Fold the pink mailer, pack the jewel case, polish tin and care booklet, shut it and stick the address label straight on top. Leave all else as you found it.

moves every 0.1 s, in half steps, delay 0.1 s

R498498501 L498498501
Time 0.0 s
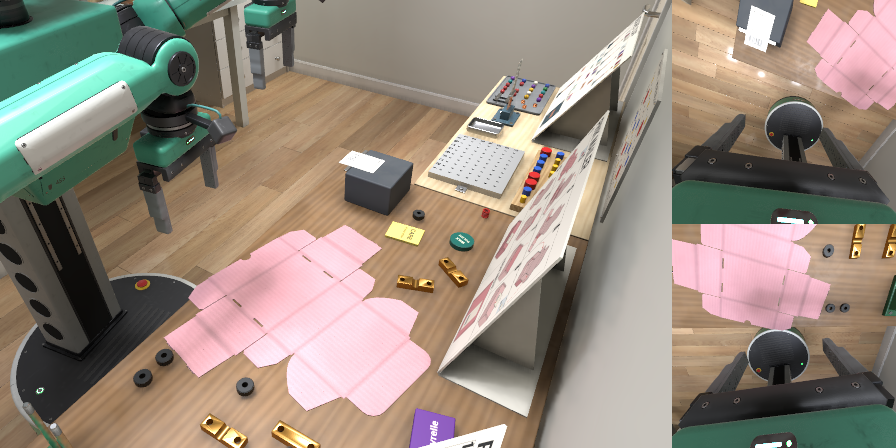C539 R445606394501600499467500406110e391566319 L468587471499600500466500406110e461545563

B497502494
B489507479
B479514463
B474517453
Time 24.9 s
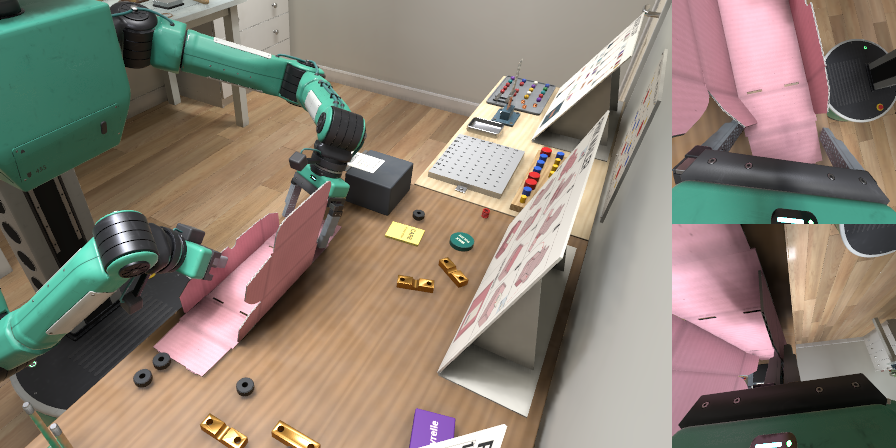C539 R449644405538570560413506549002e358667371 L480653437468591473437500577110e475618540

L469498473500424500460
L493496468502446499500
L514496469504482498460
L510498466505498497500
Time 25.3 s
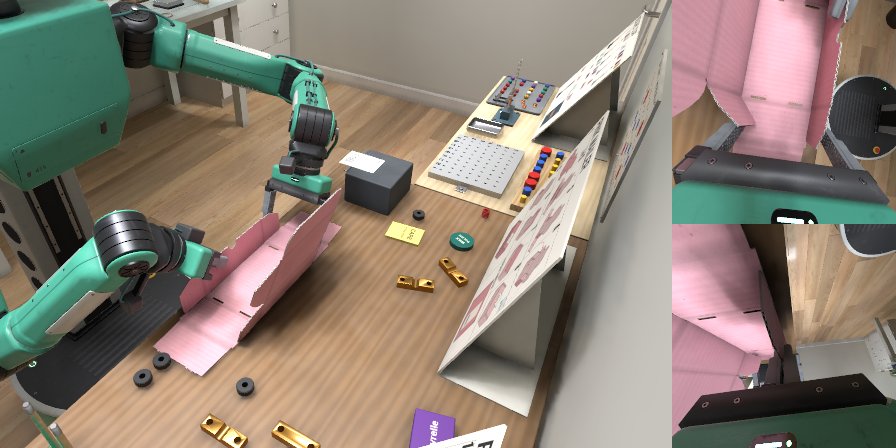C539 R449644405538570560413506549002e358667371 L477652431481592465412500548110e474619541

L495498462509500496500
L482498458509500496500
L477496453508500494493
L474496457506500495500
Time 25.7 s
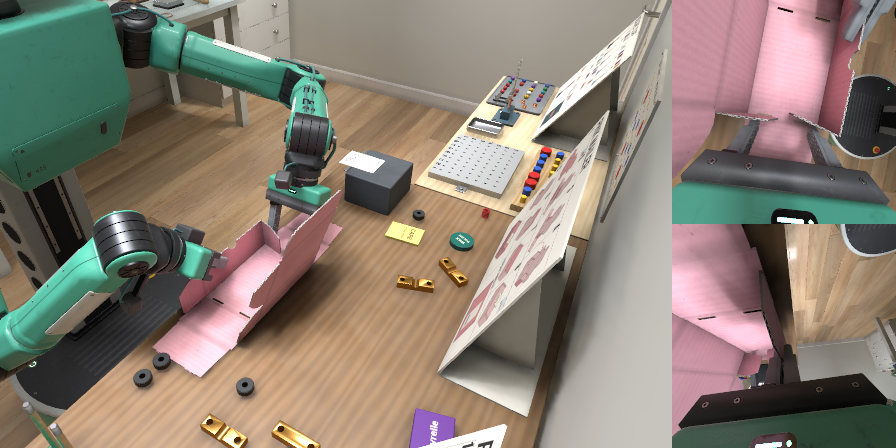C539 R449644405539570560413506550002e358667371 L475653424483594470412499548070e475619532

L481498469505500497500
L507496519502500499497
L531492563496500502490
L526470576496500502485
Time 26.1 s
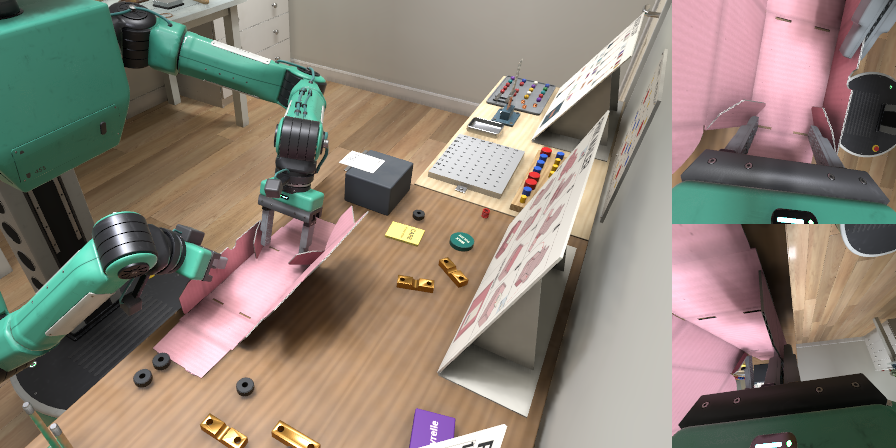C539 R449644405538570560413506549002e358667371 L476652425485595472412500548066e476618531

L504446558496500500478e503474552
L469438522491500500500
L438448492485500501492
L417464472478500500500
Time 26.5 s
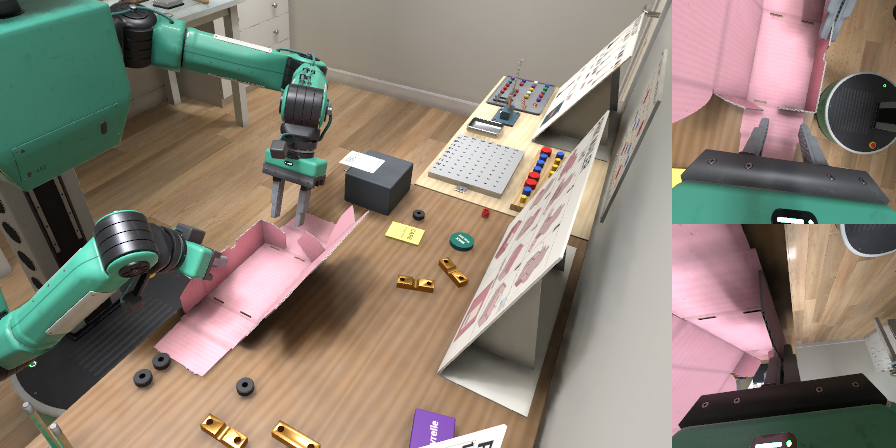C539 R449644405538570560413506549002e358667371 L471640431485592465412503547036e476614540

L414484462478502500494
L438522459485502501500
L470554461494500501486
L488548475
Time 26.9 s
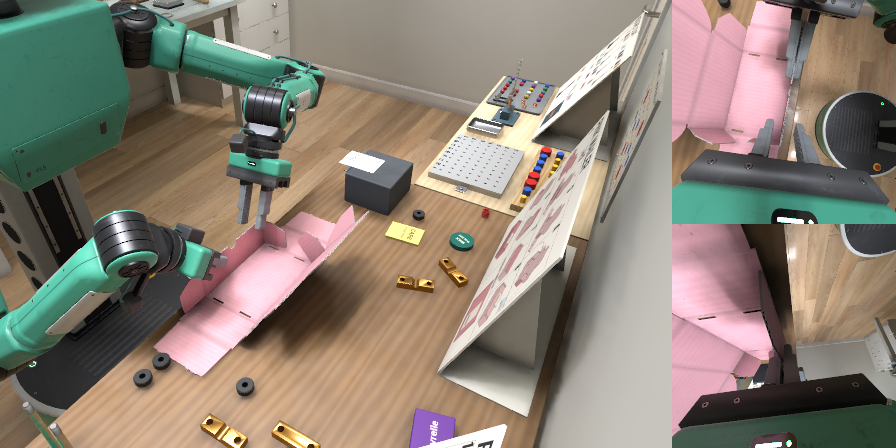C539 R449644405538570560413506549002e358667371 L458644423485588455412509547016e474621537

R498500501498500501520 L495522489500500500484
hold
L498500501
hold
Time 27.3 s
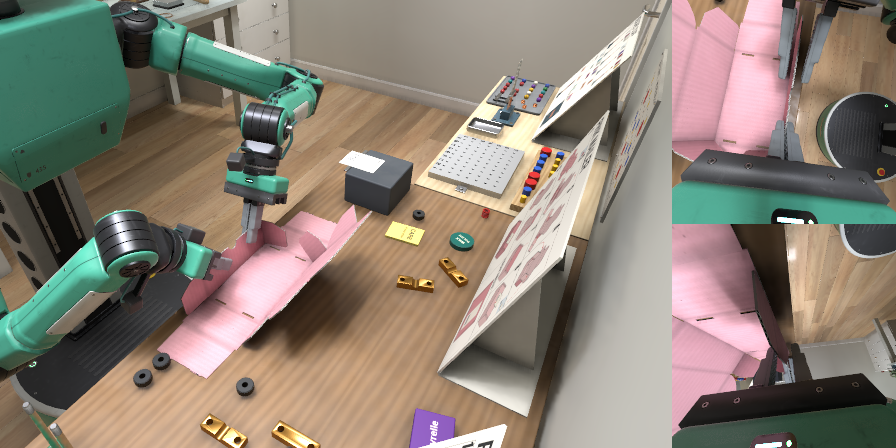C539 R449645405538571560413506549022e358667371 L457647421485588455412509547002e474622535

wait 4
R498496501
hold
hold
hold
R482468473500500500506e488472448
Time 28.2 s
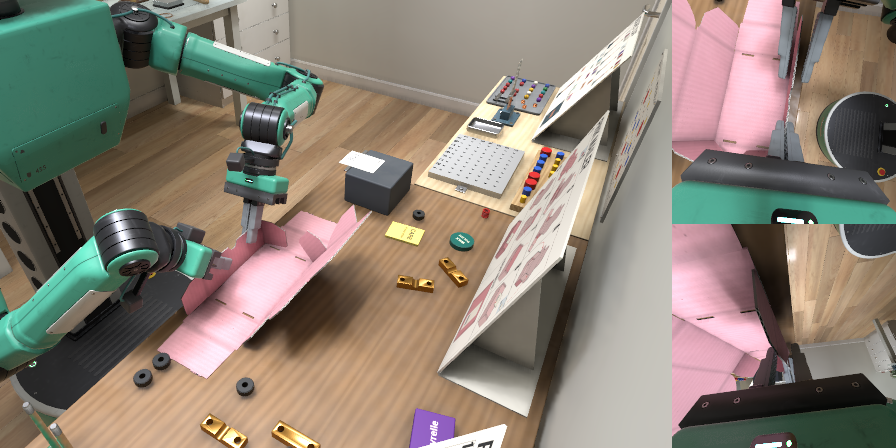C539 R449644405538571560413506549022e358667371 L457647421485588455412509547002e474622535

R467444443500498500531e473440395
R467454416497492504500e469420382
R479480403494484510532e474418397
R486494398492480511500e478414410
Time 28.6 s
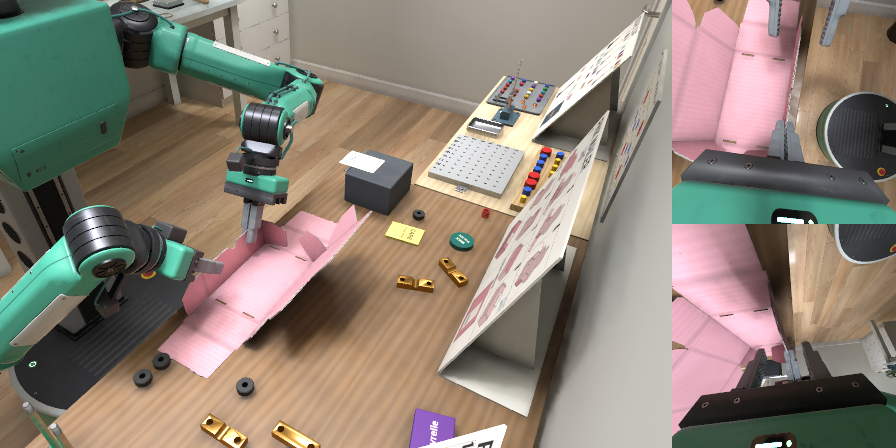C539 R444636392534573560411505545063e352652348 L457647421485588455412509547002e474622535

R490502398491478509525e485420429
R508516407490474507500e507426450
R529530419489468505512e533430468
R549542431491466504500e555434484
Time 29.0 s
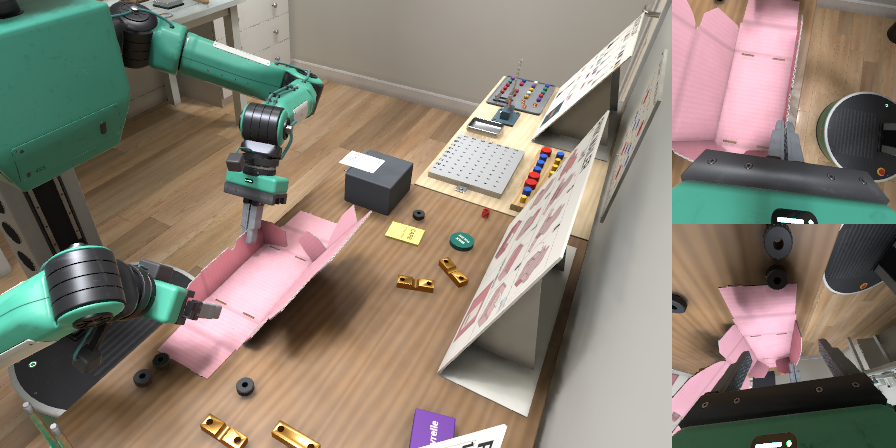C539 R445639370517579559404501527108e353635336 L457647421485588455412509547002e474622535

R553544445492468502500e565440497
R534528470494480501500e546462502
R511508490
hold
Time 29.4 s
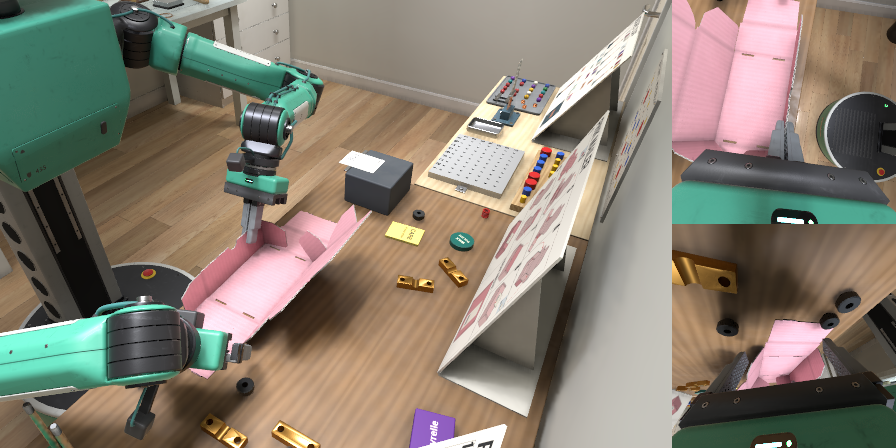C539 R454646360504581558400499508110e361627335 L457647421485588455412509547002e474622535

R499498503499500498500
hold
hold
hold
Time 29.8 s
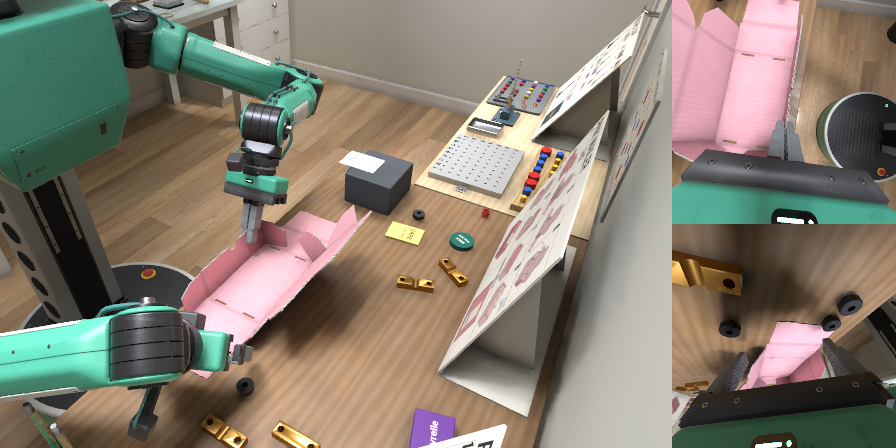C539 R454646360505582557400500508110e361627335 L457647421485588455412509547002e474622535

hold
R499498503
hold
R499498503
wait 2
R512518534
R519534562500498500500
R492524562
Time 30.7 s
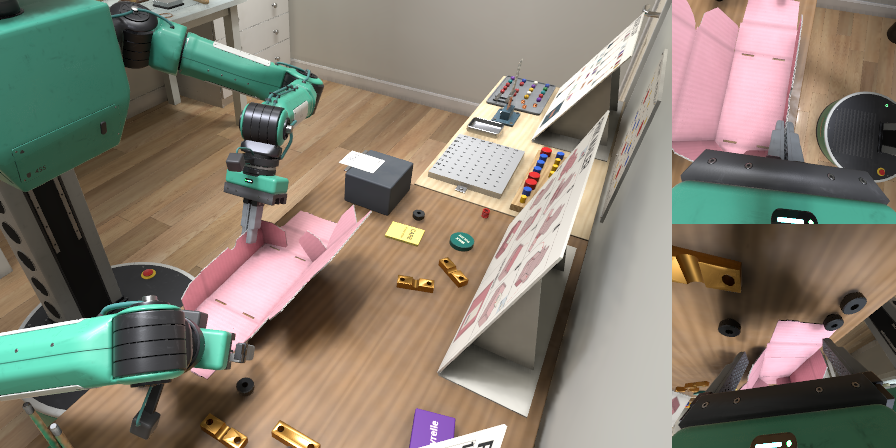C539 R456649365504582558400500507110e363629338 L457647421485588455412509547002e474622535

R456506546
R445498538499504498500
R454498538500514500500
R483498542501546502500
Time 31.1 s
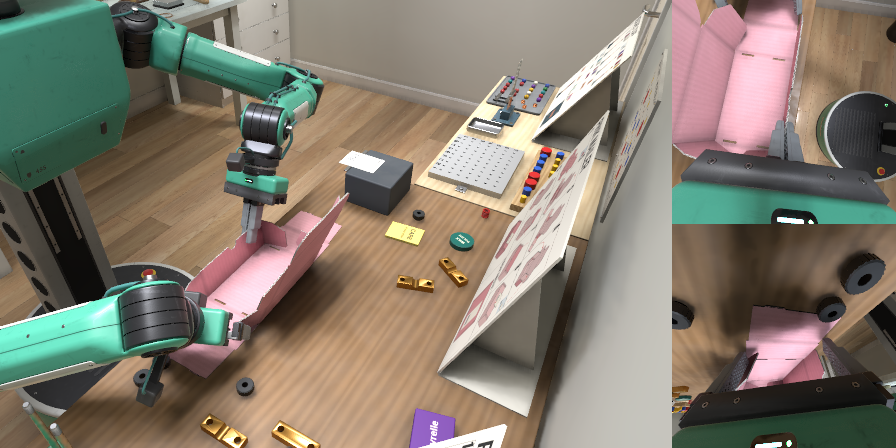C539 R448651375506582557400501510110e354634336 L457647421484588455413509548002e474622535

R507498541500574500460
R522496523496554502500
R531496505495520503460
R536498509491502504461e546498517
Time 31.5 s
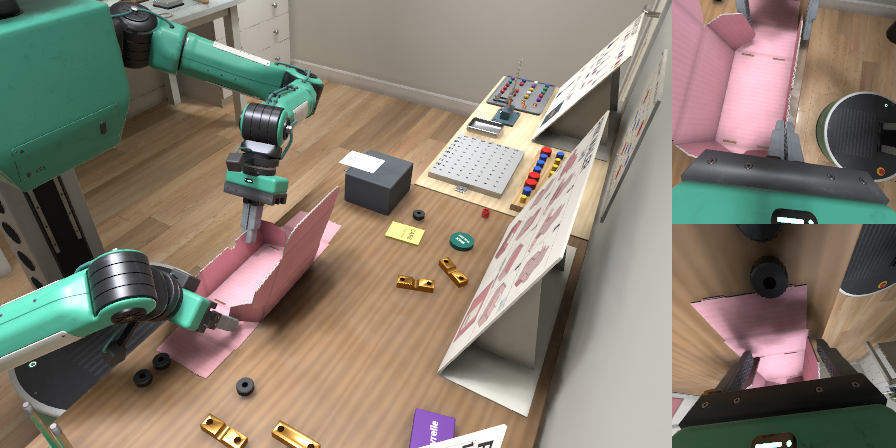C539 R449651382526583550411500545083e349636335 L457647421485588455412509547002e474622535

R529498523487500506487e552496519
R526498539487500506500
R524496544487500506531
R521496543489500505500
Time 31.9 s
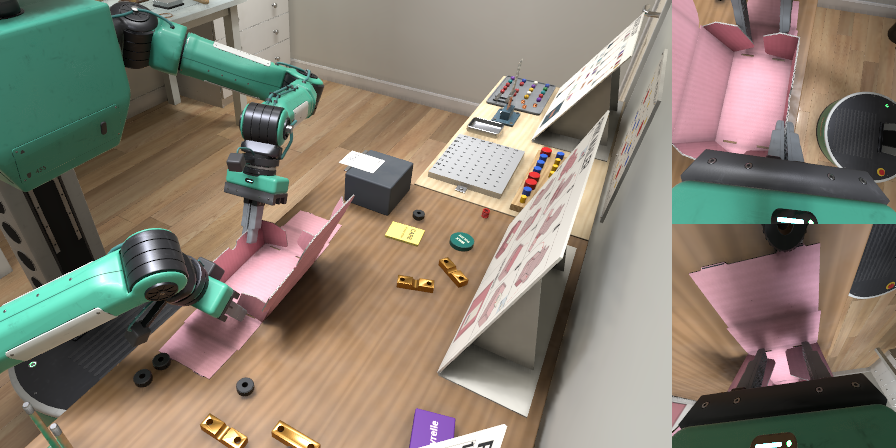C539 R457651387522588542412500547061e362634340 L457647421485588455412509547002e474622535

R512496530493500504500
R482496473500500500494
R449490418503498496490
R425476412496486491464
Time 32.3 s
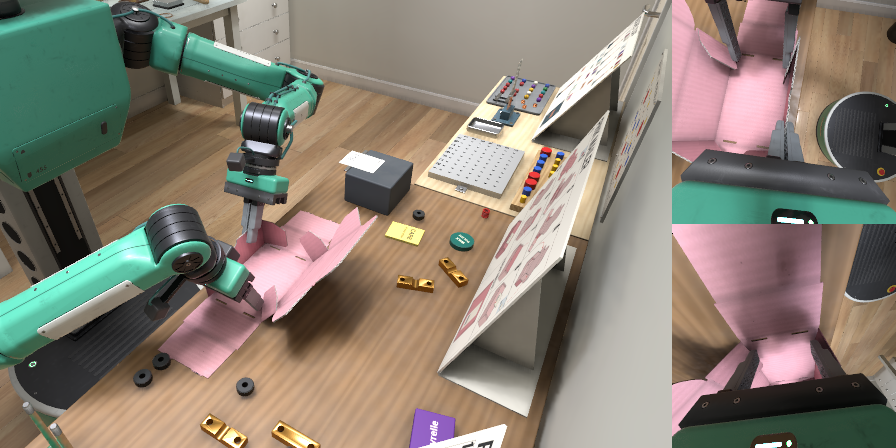C539 R456650386521590538412500547066e358633337 L457647422485588455412509547002e474622535

R420466437482472486460
R434474466466456481500
R453486485456442475494
R467496496451436473500
